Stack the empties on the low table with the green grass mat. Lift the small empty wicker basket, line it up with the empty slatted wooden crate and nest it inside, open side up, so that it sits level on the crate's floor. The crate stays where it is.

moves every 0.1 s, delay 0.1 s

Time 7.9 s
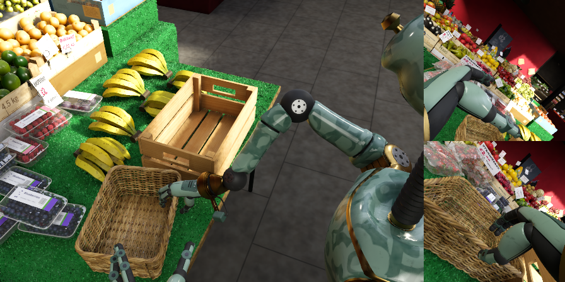C542 R476687387466594507408466520038t512514604i518564606m504565606e548617403 L481614313491498600600503509081t513510603i518411604m503411605e541649241

R500524501t501505500i500495500m500495500
R501526501t501509500i500491500m500491500
R501525501t501510499i500494499m500496499
R500522501t500502500i500497500m500497500
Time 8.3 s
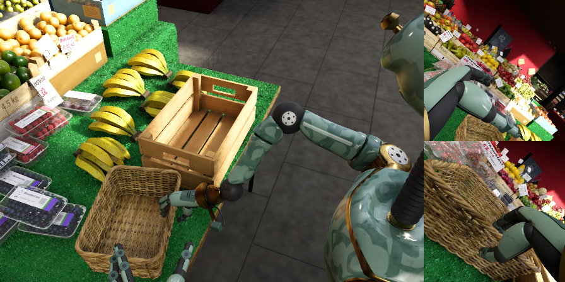C542 R475698388466594507408466520027t513519604i518558606m504559606e544625403 L481614313491498600600503509081t513510603i518411604m503411605e541649241

R500518501t500503500i500496500m500495500
R501510500m500495500
R501503500t500503501
Rt500509498i500493498m500497499
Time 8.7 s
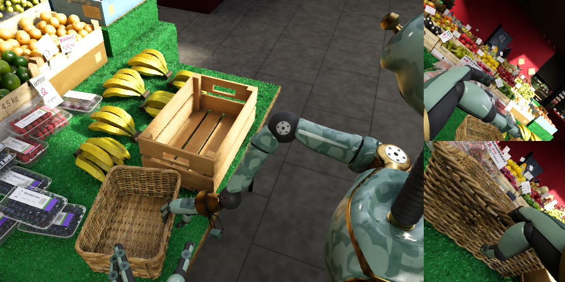C542 R474704388466594507408466520019t513523604i518554605m504555605e543632402 L481614313491498600600503509081t513510603i518411604m503411605e541649241

Rt501518494i499487496m500493498
Rt500504500i500496500m500495500
Ri500504501
Rt500502499i500498499m500500499
Rt502516493i499489495m500495497
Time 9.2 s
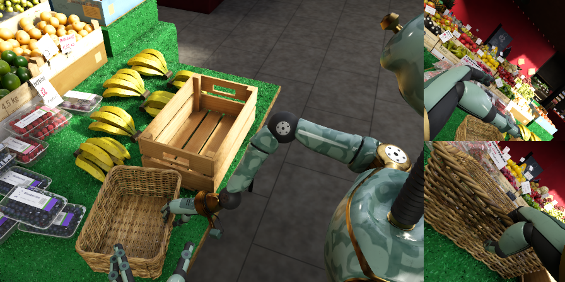C542 R474704388466594507408465520008t513530604i517550605m504550605e543632402 L481614313491498600600503509081t513510603i518411604m503411605e541649241

Rt503525487i499482492m500492495
Rm500491496
R502499500500500500500t504523488i501484493
Rt505525487i502482492m501490496e500504502
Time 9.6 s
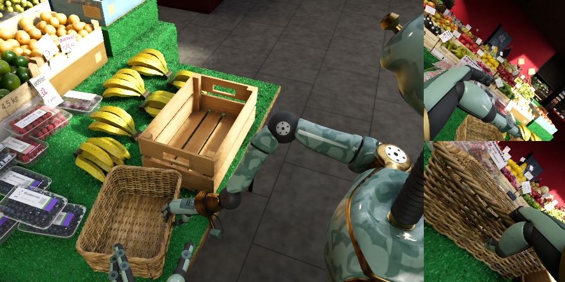C542 R474705388466594507408466520003t512533602i514548604m503550604e543632402 L481614313491498600600503509081t513510603i518411604m503411605e541649241

Rt505524488
Rt503522489i499484493
R501499501500500501500t502519491i498487494m500492497
R500496501501500505500t502517492i499488495m500493497
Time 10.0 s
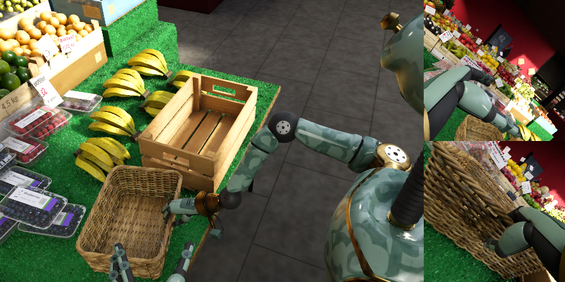C542 R474704388467594507408466520003t513533603i518547604m504549604e543632403 L481614313491498600600503509081t513510603i518411604m503411605e541649241

R499491501502500510500t502516493i500489495m500494497
R499484501503500512500t502515494i500490496
R499478500503500512500t502515495i500491497m501495498
R501474500501500509500t502514495i500492497
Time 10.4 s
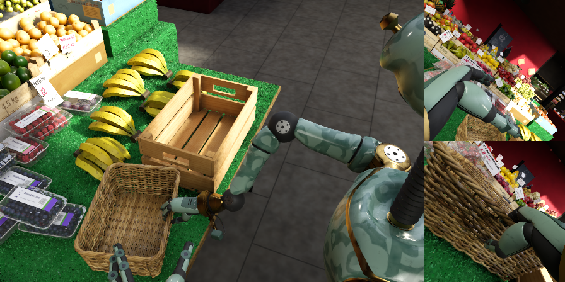C542 R473701388456589510413455519004t512532603i517547604m503549605e543633405 L481615313491498600600503509081t513510603i518411604m503411605e541649241

R502475500500500504500i500493497m500496498
R501480500t503514495
R501486500t504513495i500495498
hold
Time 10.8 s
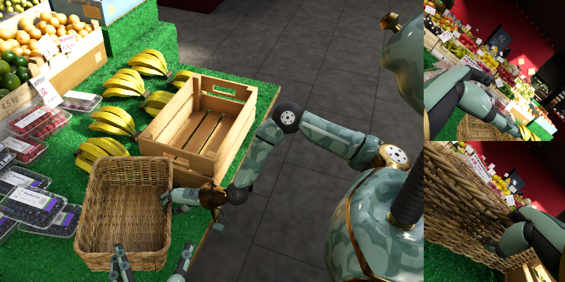C542 R473691388451586511416449518005t511531603i517546604m503550605e545627406 L481614313491498600600503509081t513510603i518411604m503411605e541649241

R501497501
R501498501500500502500
Rt506515494m501494497
R502499500
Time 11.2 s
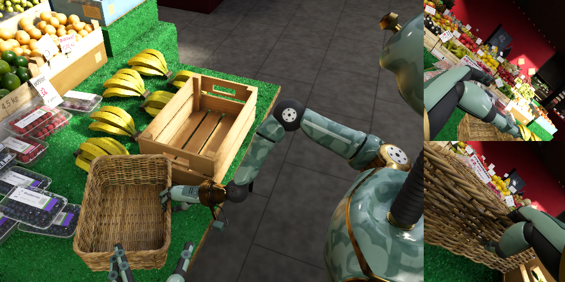C542 R472689388450586511416449518005t511530603i518546604m503550605e546626406 L481614313491498600600503509081t513510603i518411604m503411605e541649241

R503499501500499502500
R506499504500495502500t505516494i499494498
R511499507500490501500t506517494
R516500509500485501500i499493497
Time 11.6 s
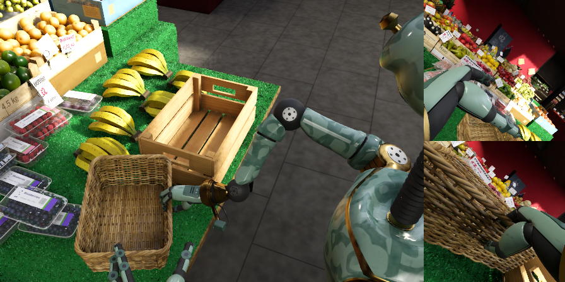C542 R473689388449586510416448515005t511531603i518546604m504550605e546626407 L481615313491498600600503509081t513510603i518411604m503411605e541649241

R519501510499481501500m500494497
R520502510499480501500t505515494i500494497
R520504509500480501500
R516509506500480501500t505514495i500495498m500495498
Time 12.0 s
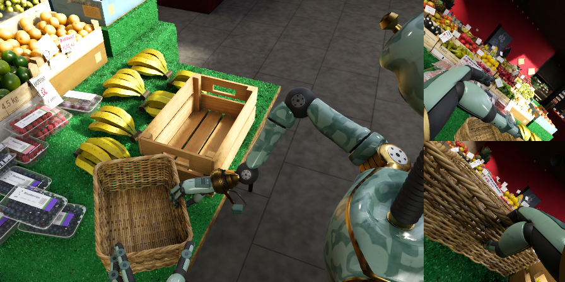C542 R480690392449586496415449493005t512530604i517546604m504549605e555627420 L481614314491498600600503509081t513510603i518411604m503411605e541649241

R512512503500481502500t505515494i499494498e520533522
R508511502500486502500t505516494e517531516
R504508502500491501500e511525510
R502505499499493501500e509526506 Le499499500
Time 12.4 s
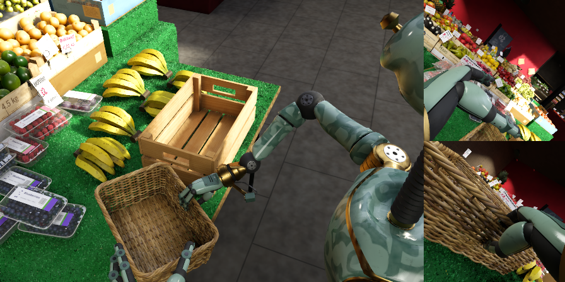C542 R486695394451586483420448471005t512530604i517546604m504550605e564637429 L481615314491498600600503509081t513510603i518411604m503411605e541649241

R502504500499494502500t506515494m500494497e508525504
R503504502499495502500e503517501
R503506500499495501500t505514495i500495498m500495497e500509499
R504508498e496506497
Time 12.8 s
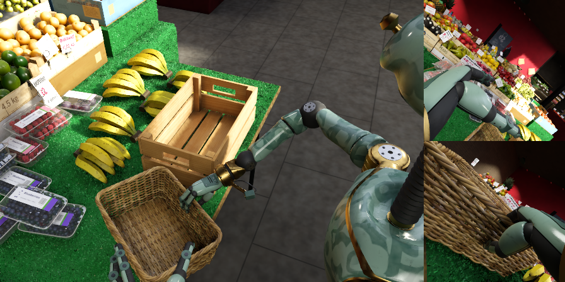C542 R486698394453586478423448463005t513530604i517546604m504549605e568645431 L481615313491498600600503509081t513510603i518411604m503411605e541649241

R503510498500499499500e494503496
R502509498503499496500e491497495
R501506498504499494500t505515494m500496498e488495494
R501502499e493494496
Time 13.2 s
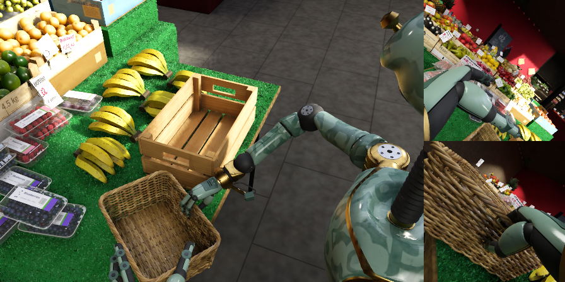C542 R486703394457588478422452460005t513530604i518546604m504548604e566646430 L481615313491498600600503509081t513510603i518411604m503411605e541649241

Re497497498
Rt504517493i500493497
hold
hold
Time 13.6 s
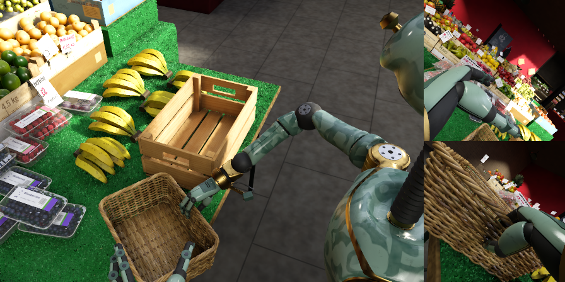C542 R486704394461590480420456459005t514530604i518547604m503548604e564645429 L481614313491498600600503509081t513510603i518411604m503411605e541649241

hold
R502498498
R502498497
Rt503517493
R503499499
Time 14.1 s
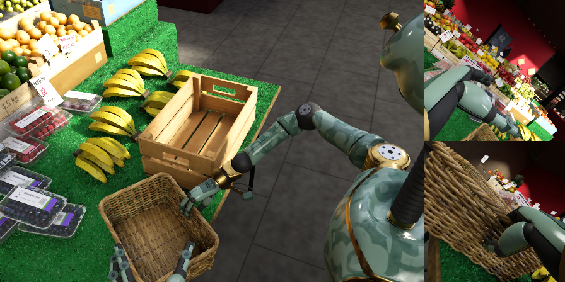C542 R486704394461590480420456459004t514531604i518546604m503548604e564645429 L481614313491498600600503509081t513510603i518411604m503411605e541649241

hold
R502499499500500500500t503514495i499494498
Rt501506498i499498499m500499499
Rt500499500i500501500m500501500
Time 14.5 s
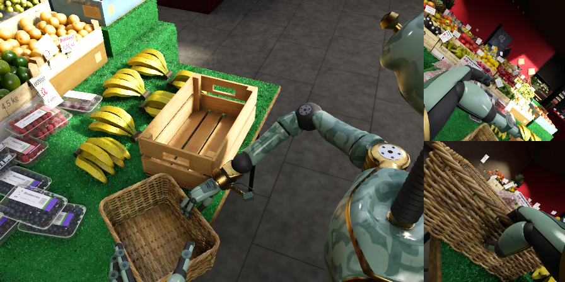C542 R486704394461590480420457459005t514531604i518547604m503548604e564645429 L481614313491498600600503509081t513510603i518411604m503411605e541649241

Rt500498500i501502500m500502500
R502500500t500498500i501503500m500503500
Rt500497500i500504500m500504500
Rt500492500i500510501m500508500
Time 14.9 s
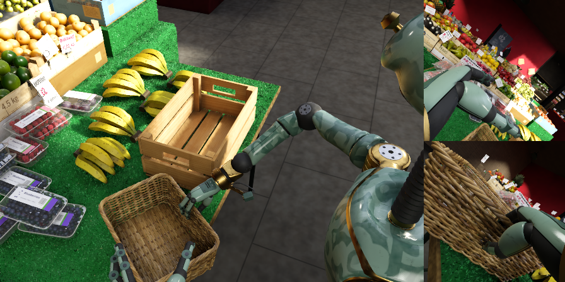C542 R486703394461590480420456459009t513528604i519549604m503551604e564645429 L481614313491498600600503509081t513510603i518411604m503411605e541649241

hold
Ri499506501m500505501
Rm500503501
Ri499501500
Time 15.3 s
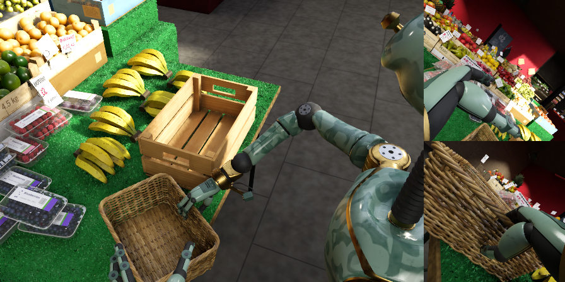C542 R486704394461590480420456459025t513520604i518558605m503558605e564645429 L481614313491498600600503509081t513510603i518411604m503411605e541649241

R503495499t500499501i500501500
R503488500
R503479500
R503472500
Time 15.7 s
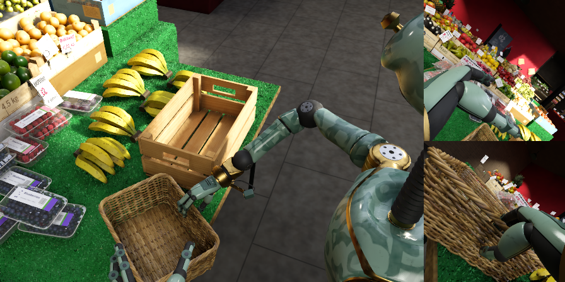C542 R486700394461590480420456459028t513519605i518559605m503560605e565643429 L481614313491498600600503509081t513510603i518411604m503411605e541649241

R503468500
R503468499
R502474499
R502482499
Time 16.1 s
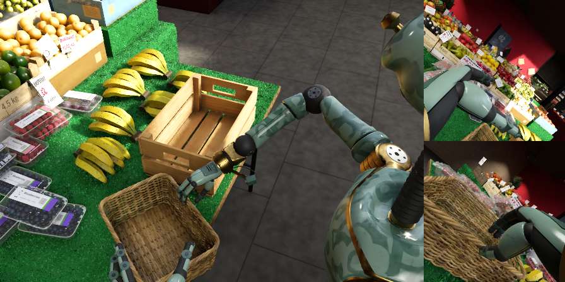C542 R487686394461590480420456459028t513519605i518559605m503560605e567632430 L481614313491498600600503509081t513510603i518411604m503411605e541649241

R501490500
hold
hold
R502500499500501500500
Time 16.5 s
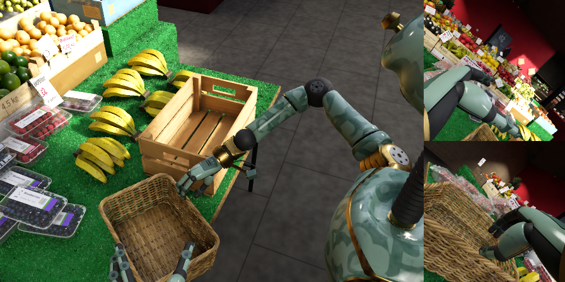C542 R487683394461590480420456459028t513519605i518559605m503560605e566626428 L481614313491498600600503509081t513510603i518411604m503411605e541649241

hold
hold
R504503489498500499500t500498500i500502500m500502500 L502499494
R504501487497504499500t500495500i500505500m500505500e508536511 L502500487
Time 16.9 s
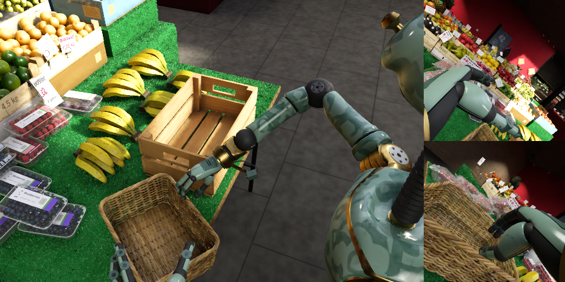C542 R487683393461590480420456459028t513519605i518559605m503560605e567627429 L481614313491498600600503509081t513510603i518411604m503411605e541649241

R503496488498510499500i500505500 L500500479
R502491486497515499500 L499500473
R502487480495516499500 L498499469
R502485475495517499500 L497499468
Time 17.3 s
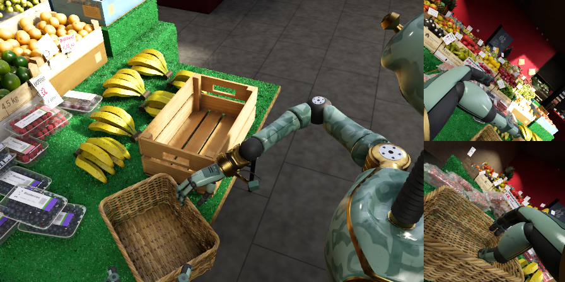C542 R488681387461590482413457475037t513515605i518564605m503564605e570643432 L480614303491498600600503509081t513510603i518411604m503411605e543654241

R502487474494518499500 L497500475
R503490474494518499500 L498500484
R503494475494518498500 L500500493
R503498475494518498500
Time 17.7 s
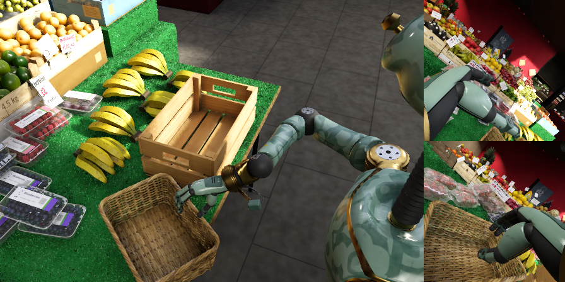C542 R488676375458590485409458502038t513515605i518565605m503565605e563648428 L478614293491498600600503509081t513510603i518411604m503411605e544656242

R504504474494518498500
R504509474494518498500
R504513474494518498500e474506463
R504515475494518498500e476499462
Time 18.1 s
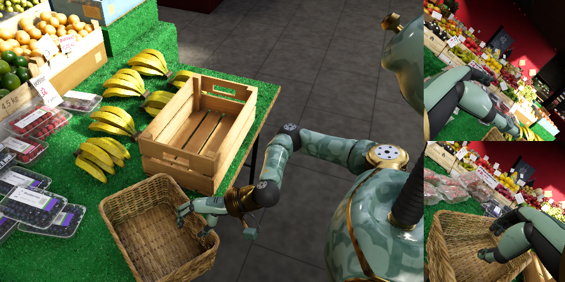C542 R489678363457590488413463531038t513515605i518565605m503565605e551652416 L479614293491498600600503509081t513510603i518411604m503411605e544656242

R503514477495517498500e480497464
R503512480495515498500e485499466
R503510485496511498500e490499474 L502499501
R502508492498507499500e494499482
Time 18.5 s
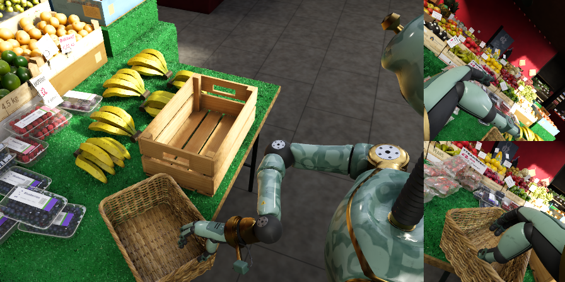C542 R490684353458590491422469554038t513515605i518565605m503565605e542652400 L479614293491498600600503509081t513510603i518411604m503411605e544656242

R502504497499504500500
hold
hold
hold
hold
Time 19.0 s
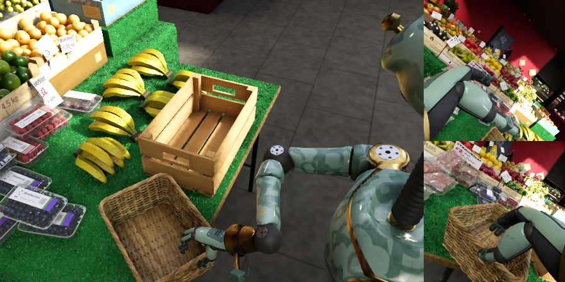C542 R490686352458590492425470558038t513515605i518565605m503565605e541652396 L479614293491498600600503509081t513510603i518411604m503411605e544656242

hold
R501500501
R500500502 L503499501
hold
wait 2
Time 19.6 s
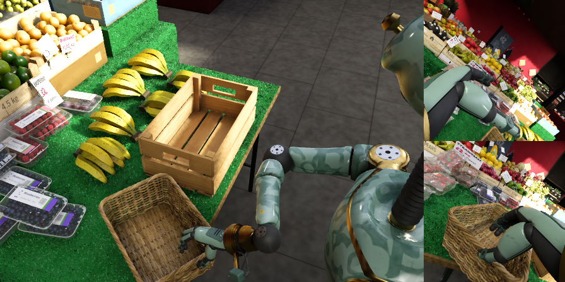C542 R490686352458590492425470558038t513515605i518565605m503565605e541652396 L479614293491498600600503509081t513510603i518411604m503411605e544656242

R502508501e499499497
R502516501e499498498
R501521501e499500496
R501523501t500506500i500496500m500495500e499501495
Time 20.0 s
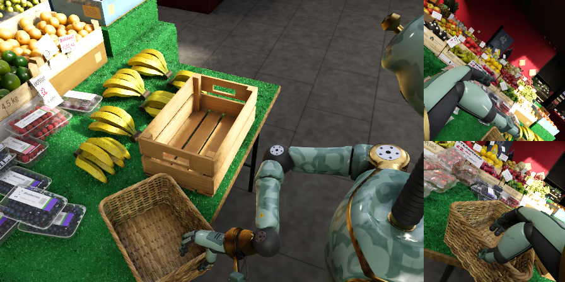C542 R490690352458590492425470558038t513515605i518565605m503565605e541651396 L479614293491498600600503509081t513510603i518411604m503411605e544656242

R501525501t500507500i500489500m500489500e499502494
R501525501t500507500m500495500e499502494
R501522502t500506500i500495500m500494500e498500492
R501517502t500505499i500498499m500498499e498499493
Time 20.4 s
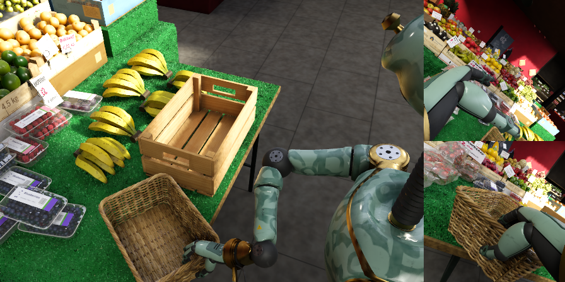C542 R490702353458590492425469558023t513521605i518555605m503557606e540652394 L479614293491498600600503509081t513510603i518411604m503411605e544656242

R501509501t501512496i500494498m500494498
R501503501t500503499i500498500m500498500
Rt500508498i500494499m500497499
Rt501512496i499491497m500496498
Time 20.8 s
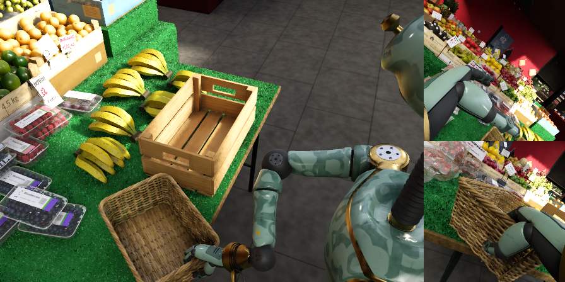C542 R490705353458590492425470558011t514529603i518552605m503553605e540652392 L479614293491498600600503509081t513510603i518411604m503411605e544656242

Rt502521491i499485494m500493497
Rt502517492
Rt501515493
Rt502517491i500484493
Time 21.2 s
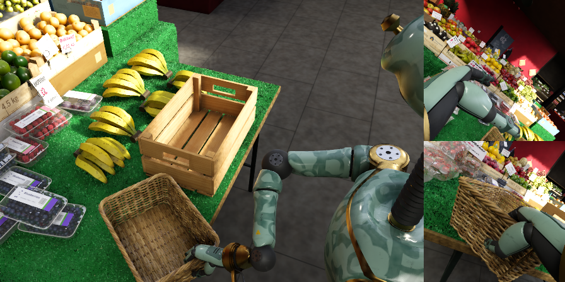C542 R490705353458590492425470558003t514534602i517551604m503547602e540652392 L479614293491498600600503509081t513510603i518411604m503411605e544656242

Rt502520489i499482492m501497498
Rt502522488m501496498
R501498500t502523488i499479491m500494498
R500493502501500501500t502523488
R500488503502501503500i502479491m500493498e498489498
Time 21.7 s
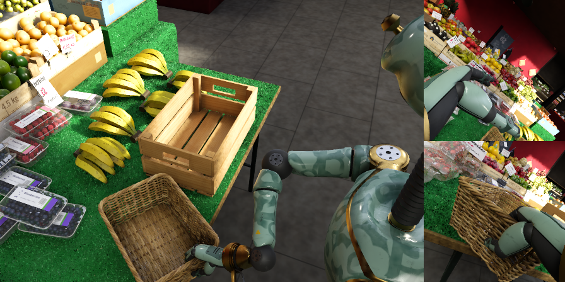C542 R490705353458590493425469558001t515534602i516550604m503547602e540652392 L479614293491498600600503509081t513510603i518411604m503411605e544656242

R499480505502501504500e497482498
R498472505502501504500t498522489i498481491m501496498e497476499
R498463505t497520491i498483493m501497499e498468501 Le499499500
R498457505t496519492i498486494m500499500e501467504
